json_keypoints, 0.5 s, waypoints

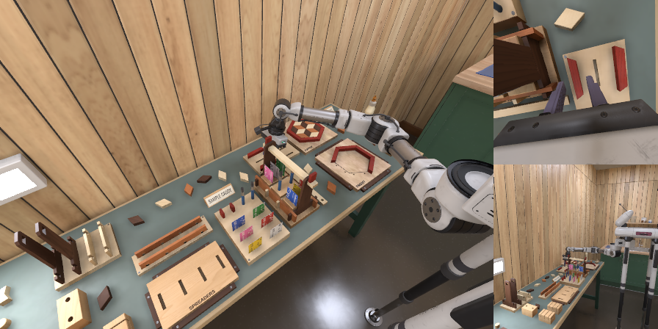R 835 81 79, 0 25 -97, 100 -1 0, 40. Base. Camera 258 570 809, 58 -37 -72, -57 -82 -4
{"arm": {"points": [835.5, 51.1, 195.2, 805.5, 81.5, 79.2, 865.4, 80.8, 79.0]}, "base": [0.0, 0.0, 0.000]}

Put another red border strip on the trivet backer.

{"arm": {"points": [833.9, 51.2, 156.3, 803.9, 82.2, 40.4, 863.8, 82.1, 40.3]}, "base": [-0.1, 0.1, 0.000]}
